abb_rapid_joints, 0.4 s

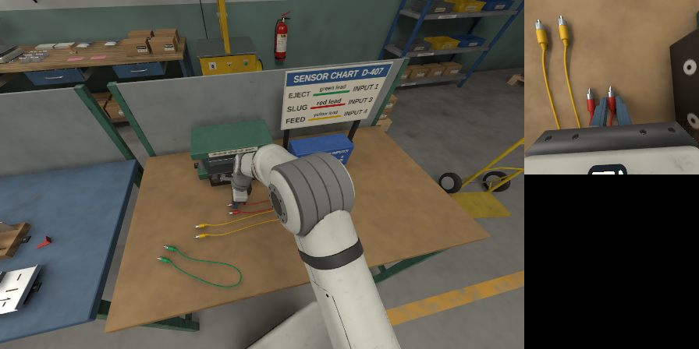R joints -84 49 85 22 45 -92, 69 634 14, -25 9 -96, 33 94 0, 15. Torso joints 511. Base. Head 61 49. Camera -39 215 679, 32 57 -76, 87 -49 0
MoveAbsJ [-83.9,48.7,85.0,21.8,44.7,-92.0], vmax, fine, tool0;
g_MoveTo 15.0;
Set_torso [511.1];
Set_base [0.0,0.0,0.0];
Set_head [60.6,49.4];

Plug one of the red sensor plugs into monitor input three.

MoveAbsJ [-83.9,49.2,84.6,21.8,44.4,-92.1], vmax, fine, tool0;
g_MoveTo 0.0;
Set_base [0.1,0.0,0.0];
